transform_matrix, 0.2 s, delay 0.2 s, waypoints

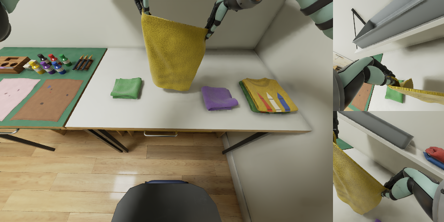R 629 -133 1056, 0 34 -94, 100 3 1, 0, tips 11 30 105, 18 40 105, 3 39 106. L 641 61 1103, 1 -16 -99, -78 -62 9, 0, tips 9 -33 106, 18 -43 106, 7 -45 107. Base. Head 0 41. Camera 219 -1 1225, 54 0 -84, 0 -100 0
right matrix: -0.034 0.999 0.001 0.629 0.938 0.031 0.344 -0.133 0.344 0.012 -0.939 1.056; gripper: 0.000; thumb: 0.011 0.030 0.105; index: 0.018 0.040 0.105; middle: 0.003 0.039 0.106
left matrix: 0.623 -0.782 0.012 0.641 -0.772 -0.617 -0.156 0.061 0.130 0.088 -0.988 1.103; gripper: 0.000; thumb: 0.009 -0.033 0.106; index: 0.018 -0.043 0.106; middle: 0.007 -0.045 0.107
base: 0.000 0.000 0.000
head: 0.001 0.722

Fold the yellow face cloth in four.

right matrix: -0.010 1.000 0.005 0.639 0.974 0.009 0.225 -0.146 0.225 0.007 -0.974 1.081; thumb: 0.016 0.060 0.091; index: 0.015 0.022 0.095; middle: 0.004 0.030 0.100
left matrix: 0.703 -0.711 0.003 0.641 -0.711 -0.703 0.016 0.056 -0.009 -0.014 -1.000 1.091; thumb: 0.016 -0.066 0.090; index: 0.016 -0.023 0.096; middle: 0.005 -0.033 0.100
base: -0.001 -0.001 0.000
head: 0.000 0.722
